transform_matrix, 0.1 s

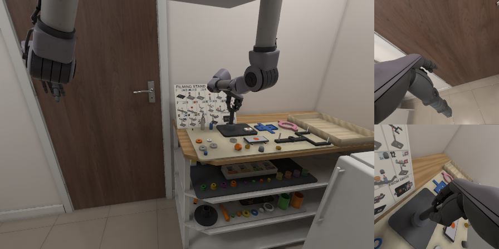R 380 -446 154, 1 0 -100, -8 -100 0, 17, tips 15 29 124, 22 61 126, 5 61 125, -12 43 56, -28 40 51. L 593 425 272, 0 0 -100, -100 0 0, 96, tips 15 12 123, 26 -105 124, 5 -106 125, -16 -106 122, -40 -102 103. Base. Camera -395 246 471, 83 -41 -38, -44 -90 1
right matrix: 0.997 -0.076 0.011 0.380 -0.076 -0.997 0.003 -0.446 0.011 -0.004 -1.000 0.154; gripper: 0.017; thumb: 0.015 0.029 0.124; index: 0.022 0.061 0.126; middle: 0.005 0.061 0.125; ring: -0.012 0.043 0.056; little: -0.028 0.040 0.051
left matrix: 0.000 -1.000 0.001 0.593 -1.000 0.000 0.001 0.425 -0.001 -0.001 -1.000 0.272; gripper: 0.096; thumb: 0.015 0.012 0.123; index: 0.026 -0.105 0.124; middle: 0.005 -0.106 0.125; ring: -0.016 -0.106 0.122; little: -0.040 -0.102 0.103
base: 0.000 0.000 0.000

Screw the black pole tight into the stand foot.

right matrix: 0.888 -0.460 0.003 0.379 -0.460 -0.888 -0.004 -0.446 0.004 0.002 -1.000 0.154; gripper: 0.002; thumb: 0.017 0.046 0.119; index: 0.021 0.051 0.122; middle: 0.005 0.053 0.122; ring: -0.012 0.042 0.056; little: -0.027 0.040 0.051
left matrix: 0.000 -1.000 0.000 0.592 -1.000 0.000 0.000 0.425 0.000 0.000 -1.000 0.272
